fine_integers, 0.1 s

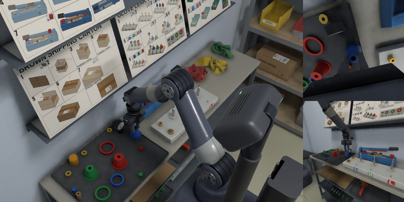R 542 -46 921, -1 0 -100, 0 -100 0, 29. Base. Camera -157 665 2114, 45 -54 -71, -77 -64 0
54159,-4618,92075,-31396,73,90,2876,0,0,0

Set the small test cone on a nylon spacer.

51847,-8280,94941,-31397,186,99,1856,4,0,4
